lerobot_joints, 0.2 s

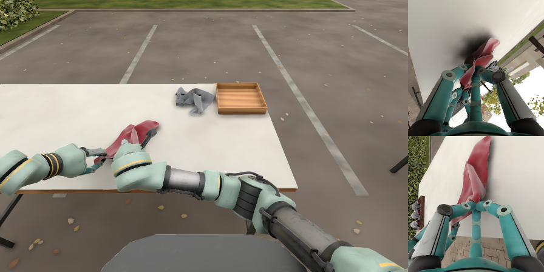R joints 51 -11 -74 94 35 -101 -99, 508 240 914, 71 38 -59, -46 -38 -80, 2, tips 0 -9 144, 7 4 144, -8 6 145. L joints 48 79 -68 123 -153 41 107, 506 343 906, 72 -26 -64, 50 83 24, 0, tips 0 4 148, 9 -8 149, -6 -4 148. Torso joints 360. Base. Head 0 45. Camera 106 4 1397, 71 0 -71, 0 -100 0
{"right_j1.pos": 51.5, "right_j2.pos": -11.2, "right_j3.pos": -74.2, "right_j4.pos": 93.9, "right_j5.pos": 34.9, "right_j6.pos": -100.5, "right_j7.pos": -98.7, "right_grip.pos": 1, "right_thumb_x.pos": 0.0, "right_thumb_y.pos": -9.2, "right_thumb_z.pos": 144.0, "right_index_x.pos": 6.6, "right_index_y.pos": 4.0, "right_index_z.pos": 143.6, "right_middle_x.pos": -8.3, "right_middle_y.pos": 5.5, "right_middle_z.pos": 144.6, "left_j1.pos": 47.9, "left_j2.pos": 79.1, "left_j3.pos": -68.3, "left_j4.pos": 123.4, "left_j5.pos": -152.5, "left_j6.pos": 41.1, "left_j7.pos": 107.3, "left_grip.pos": 0, "left_thumb_x.pos": 0.0, "left_thumb_y.pos": 4.2, "left_thumb_z.pos": 148.1, "left_index_x.pos": 9.4, "left_index_y.pos": -8.1, "left_index_z.pos": 148.9, "left_middle_x.pos": -6.1, "left_middle_y.pos": -4.1, "left_middle_z.pos": 147.9, "t1.pos": 360.2, "forward.pos": 0.0, "left.pos": 0.0, "turn_left.pos": 0.0, "pan.pos": 0.1, "tilt.pos": 44.9}

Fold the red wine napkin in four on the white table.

{"right_j1.pos": 48.5, "right_j2.pos": -11.0, "right_j3.pos": -76.5, "right_j4.pos": 95.7, "right_j5.pos": 32.4, "right_j6.pos": -101.6, "right_j7.pos": -96.7, "right_grip.pos": 0, "right_thumb_x.pos": 0.0, "right_thumb_y.pos": -0.3, "right_thumb_z.pos": 139.1, "right_index_x.pos": -4.6, "right_index_y.pos": -2.9, "right_index_z.pos": 136.3, "right_middle_x.pos": 5.6, "right_middle_y.pos": -3.3, "right_middle_z.pos": 135.5, "left_j1.pos": 42.4, "left_j2.pos": 81.0, "left_j3.pos": -68.0, "left_j4.pos": 125.9, "left_j5.pos": -160.1, "left_j6.pos": 38.7, "left_j7.pos": 114.3, "left_grip.pos": 8, "left_thumb_x.pos": 0.0, "left_thumb_y.pos": -12.6, "left_thumb_z.pos": 138.3, "left_index_x.pos": -12.0, "left_index_y.pos": 7.1, "left_index_z.pos": 134.0, "left_middle_x.pos": 13.3, "left_middle_y.pos": 7.2, "left_middle_z.pos": 134.2, "t1.pos": 360.2, "forward.pos": -0.1, "left.pos": -0.1, "turn_left.pos": 0.0, "pan.pos": 0.2, "tilt.pos": 44.9}
